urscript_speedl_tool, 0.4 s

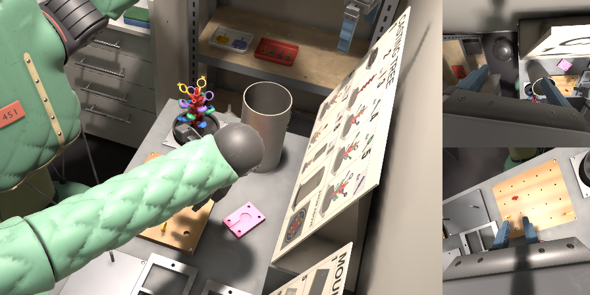R -37 792 546, -43 89 15, 44 7 89, 28. L 294 578 807, 0 100 0, -58 0 -81, 110. Camera 899, 3 76 65, 100 -5 0

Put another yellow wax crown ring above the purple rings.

speedl(in_tool([-0.026, -0.060, 0.086, -0.01, 0.08, -0.26]), a=5) # right
rq_move(191) # right
speedl(in_tool([-0.001, -0.001, 0.000, 0.00, 0.00, 0.00]), a=5) # left
rq_move(0) # left
